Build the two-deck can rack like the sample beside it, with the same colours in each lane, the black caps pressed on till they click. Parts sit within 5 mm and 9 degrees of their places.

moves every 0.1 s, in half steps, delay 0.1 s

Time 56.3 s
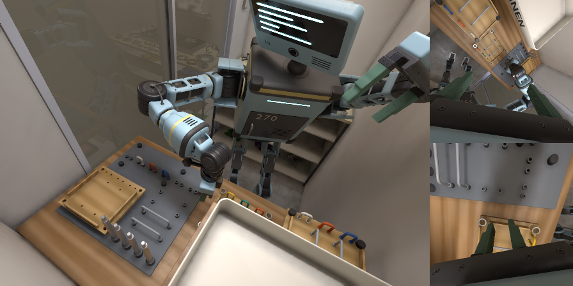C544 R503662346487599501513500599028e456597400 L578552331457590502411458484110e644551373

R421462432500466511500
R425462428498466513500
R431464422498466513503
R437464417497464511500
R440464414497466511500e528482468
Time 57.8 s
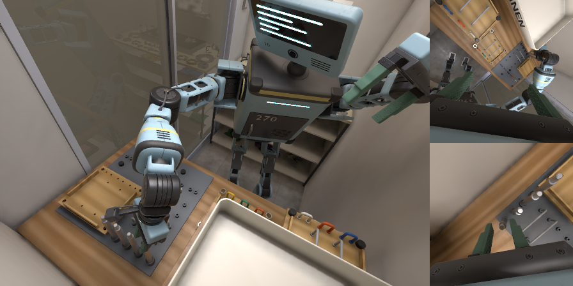C544 R464647300471594482447500585034e469594386 L578552331457590502411458484110e643551373

hold
R499514499
R499530499500498500497
R500538500
R500538500500500500500
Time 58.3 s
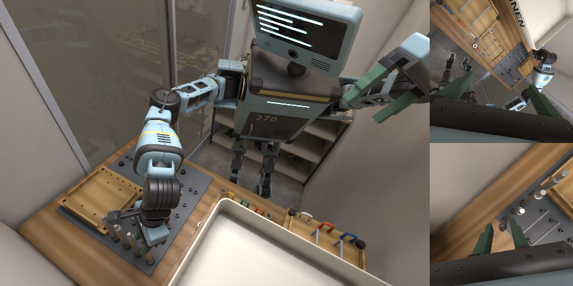C544 R464651300471594482447500585031e469595386 L578552331457590502411458484110e643551373

R500538500
R500540500500500500496
R500536500
R500532500
R500518500
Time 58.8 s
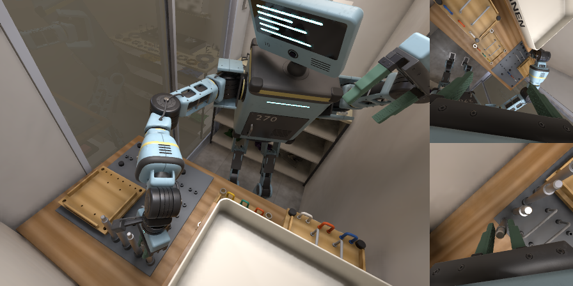C544 R464661300471594482447500585027e469600386 L578552331457590502411458484110e643551373

hold
hold
R500500500500500500473
hold
hold
hold
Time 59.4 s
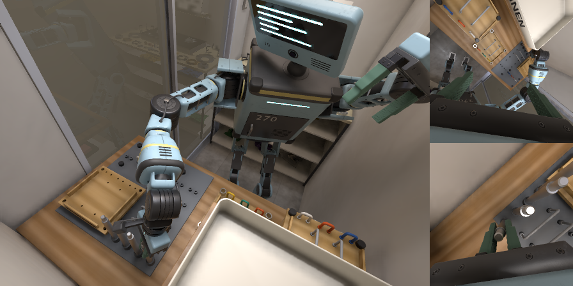C544 R464663300471594482447500585017e469601386 L578552331457590502411458484110e643551373

R500488500
R500462500
R507440507500498500500
R519432523500494500500
R537448542500488500500
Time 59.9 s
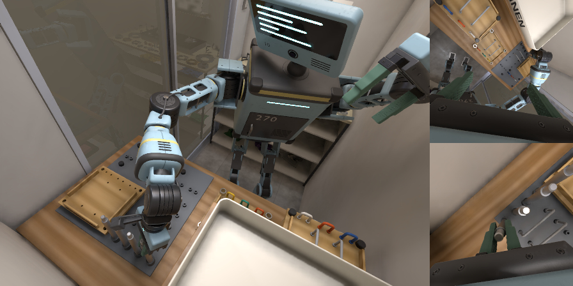C544 R464656300471594482446500584017e468598386 L578552331457590502411458484110e643551373

R555472561500482500500e461472546
R566490572501476499500e459482550
R573496577501474499500
R573498577501476499500 L500500500
R573496579500476500500
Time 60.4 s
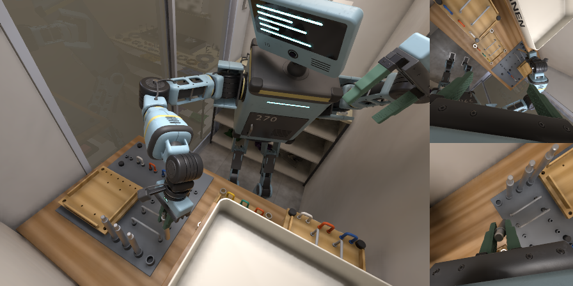C544 R479648316475594477432500574017e458592398 L578552331457590502411458484110e643551373

R573498577501474499500
R578498572501474499500
R585496557503472500500
R597496535501468501500e515484481
R602496502500466500500
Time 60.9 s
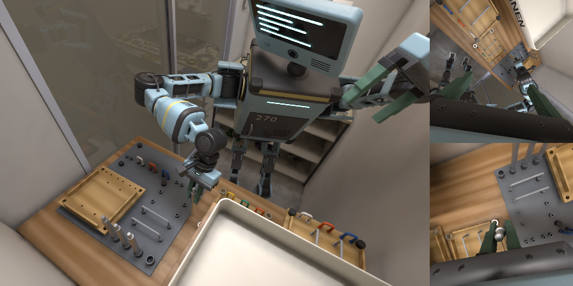C544 R499647336481594472417500556017e454592405 L578552331457590502411458484110e643551373

R598496470501468499500
R590498447501472499500
R582496430500474500500
R578496425500474500500
R578498425499474499500e566496442
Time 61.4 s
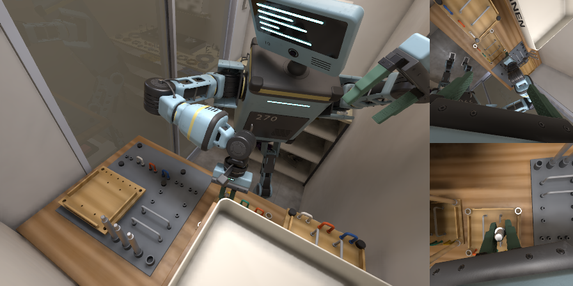C544 R524646328489594468405499530017e467589390 L578552331457590502411458484110e644551373

R575502425499476499500e568500446
R575506425499476499500e575504448
R571510429497476500500e572512453
R562516438497480500500e566514462
R543534459500486500500
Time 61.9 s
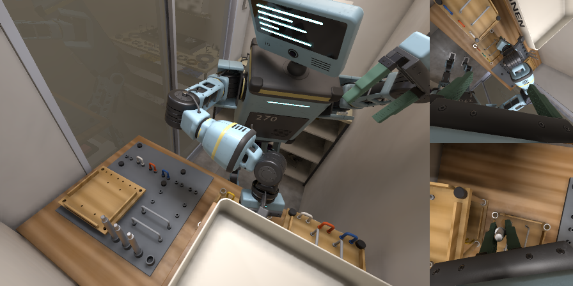C544 R544647308497594466400500508017e486589375 L578551331457590501411458484110e643551373

R522536476
R504536493500498500500
R499518499
hold
hold
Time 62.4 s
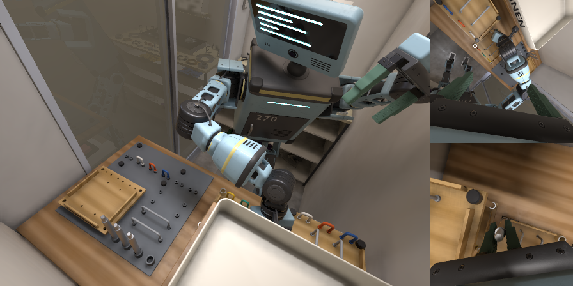C544 R550655302500594466400500501017e493594371 L578552331457590502411458484110e643551373

hold
R499502499
R499506499
R500508500
R500508500
R500508500
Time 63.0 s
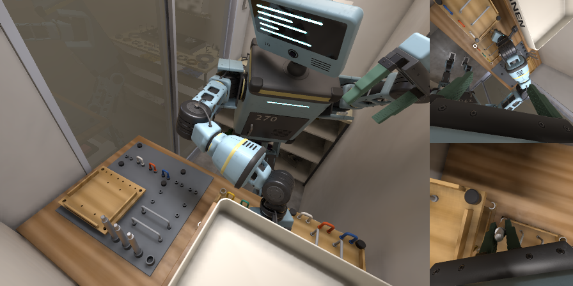C544 R550656302500594466400500501017e493595371 L578552331457590502411458484110e643551373

R500508500
R500508500
R500508500
R500510500
R500510500
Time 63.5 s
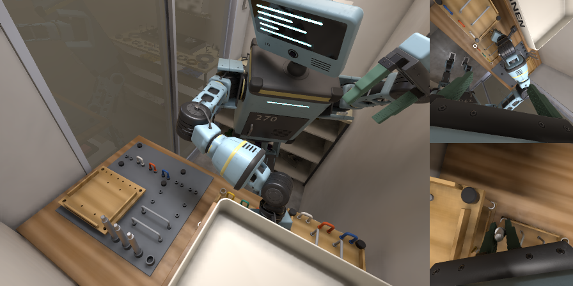C544 R550658302500594466400500501017e493596371 L578552331457590502411458484110e643551373

R500512500
R500512500
R500512500
R500510500
R500508500
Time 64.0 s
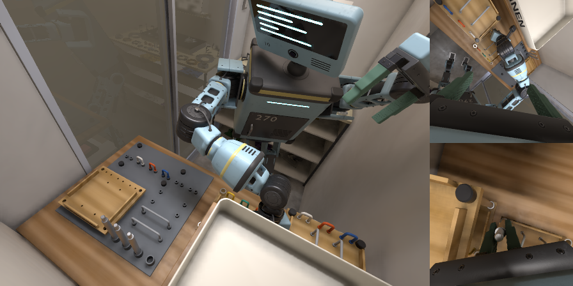C544 R550661302500594466400500501017e493598371 L578552331457590502411458484110e643551373

hold
hold
R500502500500498500511
hold
hold
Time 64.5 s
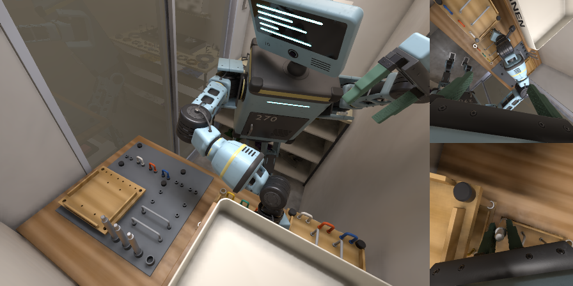C544 R550662302500594466400500501027e493598371 L578552331457590502411458484110e643551373

hold
R500484500
R500458500
R500432500
R499416501
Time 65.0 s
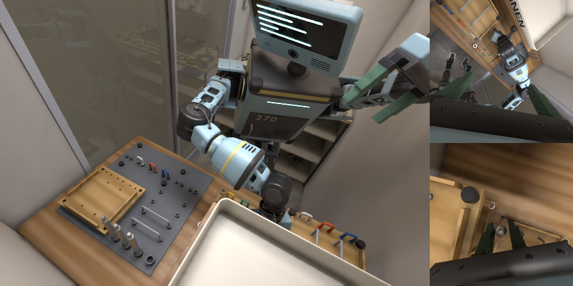C544 R550656302500594466400500500028e493596371 L578552331457590502411458484110e643551373

R481422512501504499500
R451442530503508500500
R425470546506510500503
R410488556504512499500
R404498562504514499500e418496556
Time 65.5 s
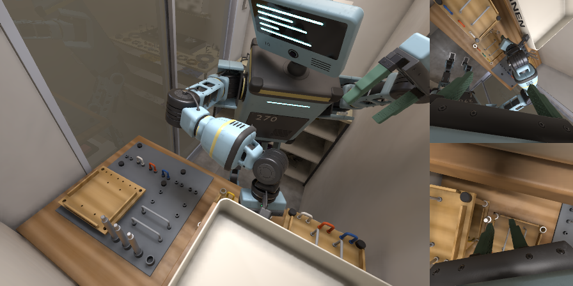C544 R539641309498595468400500506031e484588377 L578552331457590502411458484110e643551373

R402500563506516500500e421498562
R401500559507516499500e428502563
R397502552507514499500e433506566
R393498539506514500503e443508562
R389502523506516500500e455510554
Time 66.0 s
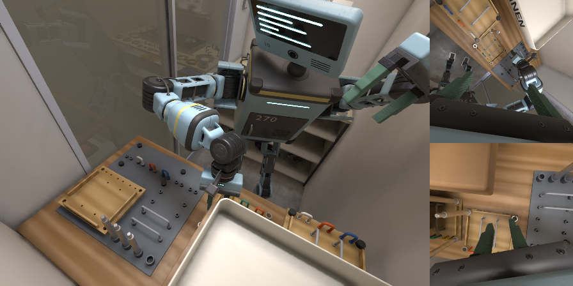C544 R512641324495596473402501520031e463589393 L578552331457590501411458484110e643551373

R388506505507516499500e467512543
R389498485506516497500e480508528
R392500471507516499500e494502508
R396502458506516500500
R399498450503514500500
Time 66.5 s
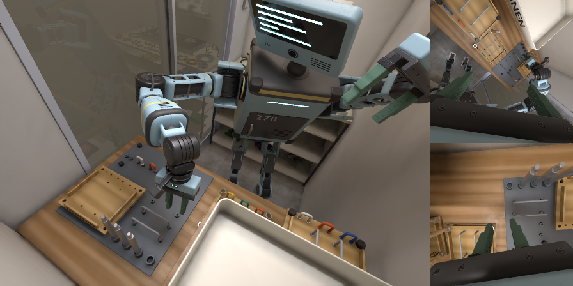C544 R482641321493598480406501534034e455591403 L578552331457590502411458484110e643551373

R401500448504514499500
R402502450504514499500
R408506450503512500500
R430518462503510500500
R464534479
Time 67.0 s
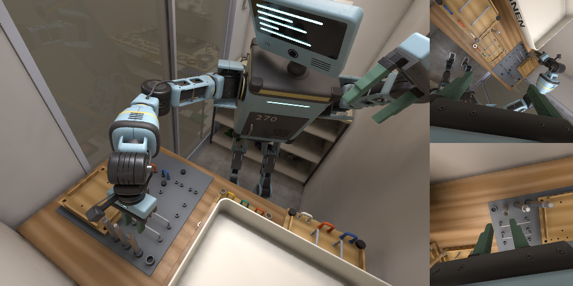C544 R457642307493598484411501545034e461592395 L578552331457590502411458484110e643551373

R486534491
R497518497
hold
hold
hold
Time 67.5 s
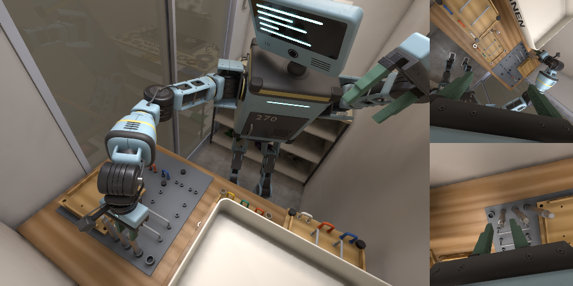C544 R454647306492598485412500547034e464595391 L578552331457590502411458484110e643551373

R501514499
R501528499500502500497
R500538500
R500538500
R500538500
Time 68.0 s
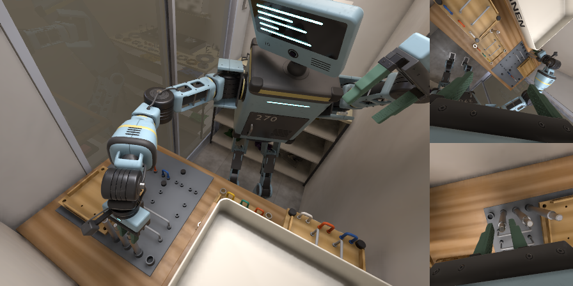C544 R454654306492598485412500547031e464597391 L578552331457590502411458484110e643551373

R500538500500500500496
R500536500
R499532499
R500518500
R500506500
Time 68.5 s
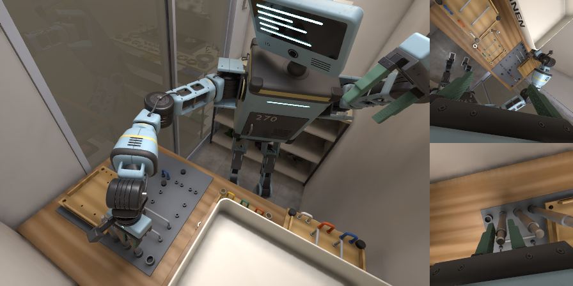C544 R454663306492599485412500547027e464602391 L578552331457590502411458484110e643551373

hold
R500500500500500500473
hold
hold
hold
R500496500
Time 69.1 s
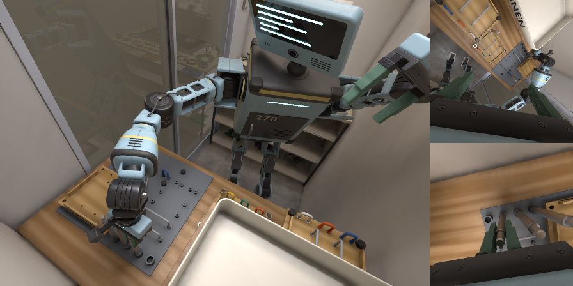C544 R454663306492599485412500547017e464602391 L578552331457590502411458484110e643551373

R500474500
R503450500
R515432507500498500500
R531430518
R556442530500496500500e478466532
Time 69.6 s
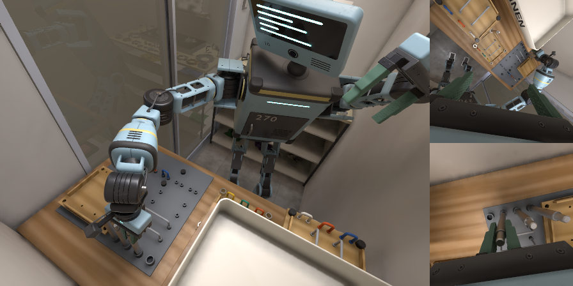C544 R455654306492598485412500547017e463598392 L578552331457590502411458484110e643551373

R578460541500496500500e475472535
R591472546501496499500e480480531
R592474547501496499500e485482525
R595480547501494499500
R595484547500494500500
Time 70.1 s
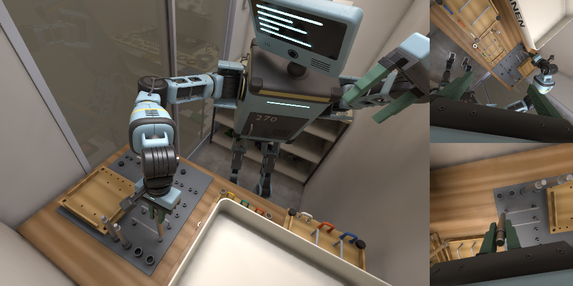C544 R475643317492598484410500544017e458591400 L578552331457590502411458484110e643551373

R595496547501494499500
R595500547501494499500
R597506543501494499500
R598508539e515492481
R601510533500496500500e523488472
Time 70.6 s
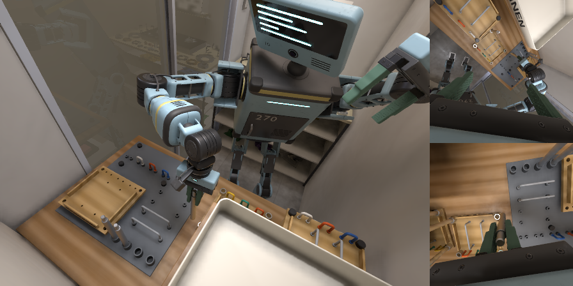C544 R500641330493598484408500539017e457590400 L578552331457590502411458484110e643551373

R603510526500494500500e533486463
R606506518500494500500
R606512512501494499500
R605512508501494499500
R606508507499494499500
